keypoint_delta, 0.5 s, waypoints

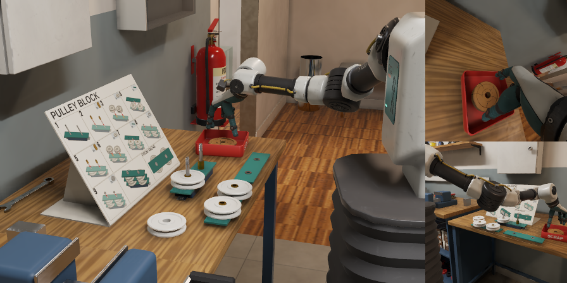R 31 564 1759, 0 100 0, -68 0 74, 96, tips 15 -10 124, 24 103 125, 6 104 125, -10 40 66, -22 39 60. Base. Camera 1485, 0 33 95, 100 0 0

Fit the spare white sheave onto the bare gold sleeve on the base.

R480480440514500515486500485t499500500i500500500m500500500r500500500l500500500 B501499501
